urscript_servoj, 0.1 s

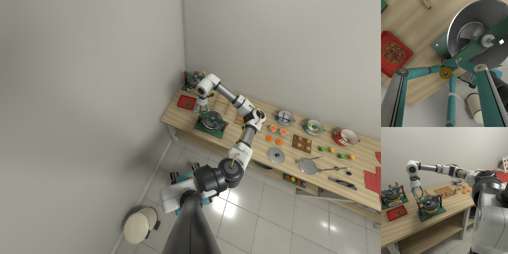R joints 70 55 -60 96 -101 104 57, 521 -271 994, 0 0 -100, -94 35 0, 26, tips 0 -15 199, 19 -7 199, -1 23 198. Torso joints 390. Camera 50 -28 1892, 38 -13 -92, -32 -95 0
servoj([1.2292, 0.9620, -1.0437, 1.6782, -1.7581, 1.8098, 0.9980])
rq_move(217)
set_thumb([0.000, -0.015, 0.199])
set_index([0.019, -0.007, 0.199])
set_middle([-0.001, 0.023, 0.198])
set_torso([0.390])

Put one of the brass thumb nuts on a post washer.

servoj([1.2017, 0.9602, -1.0069, 1.6876, -1.7722, 1.8248, 1.6427])
rq_move(244)
set_thumb([0.000, -0.007, 0.197])
set_index([0.011, 0.003, 0.199])
set_middle([-0.005, 0.004, 0.197])
